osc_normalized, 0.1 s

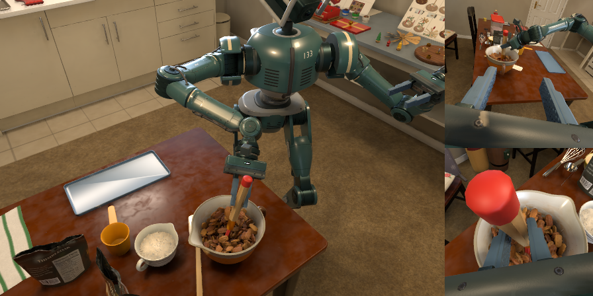R 625 -240 202, 75 -24 -62, -12 -97 22, 23. L 433 247 389, 25 -95 -17, -97 -25 0, 60. Base. Camera 1240 -326 922, -76 5 -65, 8 100 -1

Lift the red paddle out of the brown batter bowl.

[-0.017, 0.066, -0.023, -0.118, -0.040, -0.021, 0.99, 0.000, 0.000, 0.000, 0.000, 0.000, 0.000, -0.09, 0.000, 0.000, 0.000]
